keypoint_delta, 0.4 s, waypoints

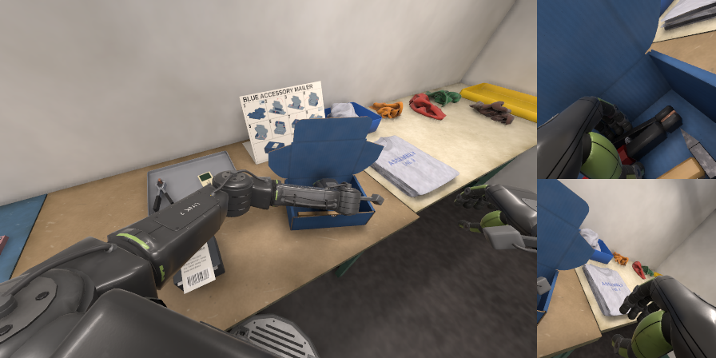R 417 335 220, 13 91 39, 28 -41 87, 29, tips 15 25 124, 21 69 125, 4 69 125, -12 69 121, -27 71 109. L 218 560 434, -1 98 19, -2 19 -98, 46, tips 15 -16 124, 21 -75 125, 5 -79 126, -13 -78 122, -27 -73 109. Base. Head 18 46. Camera 585, 0 72 69, 100 0 0

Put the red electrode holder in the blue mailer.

R500500500499502496501498504t500500500i500500500m500500500r500501500l500500500 L490438501501498471499510485t500501500i500497500m500495499r500498500l500493500 B500500500
